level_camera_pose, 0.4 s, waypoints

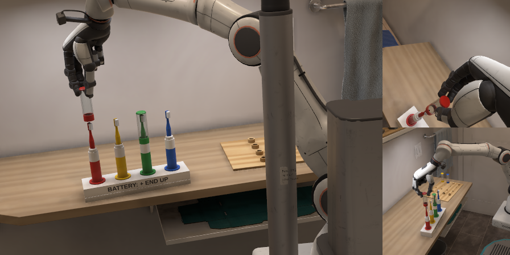R -310 332 1398, -1 100 -1, -61 0 79, 19, tips 22 45 177, 33 86 178, 9 84 177, -15 61 80, -31 60 73. Camera 639, -3 31 95, 100 8 0
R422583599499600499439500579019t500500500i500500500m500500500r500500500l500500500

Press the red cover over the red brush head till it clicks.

R423593599497600498439500579005t501512497i499492497m500496498r500501500l501500500
